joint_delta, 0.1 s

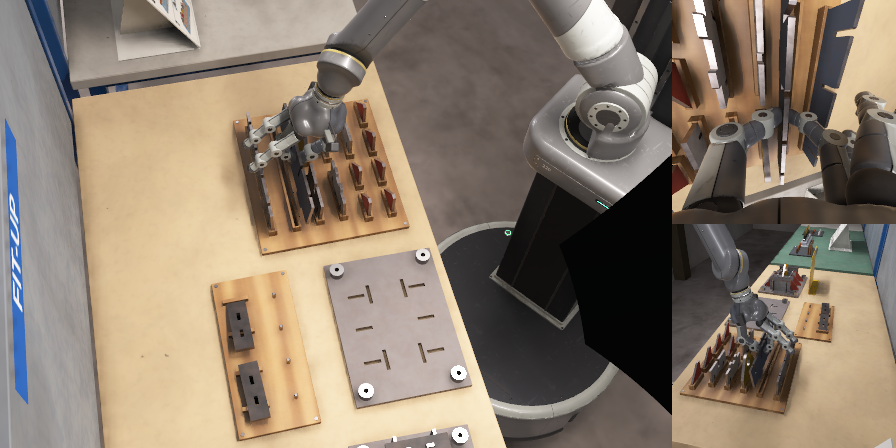R joints 72 36 15 116 -3 14 -30, 378 -466 74, 27 -18 -94, 77 -55 33, 0, tips 0 -13 175, 30 100 175, 0 9 177, -30 100 174. Torso joints 837. Base. Camera 1134 242 1477, -41 -33 -85, -66 75 3

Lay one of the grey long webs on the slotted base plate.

R418504432425447657505500t500523488i500499501m500464479r500497501
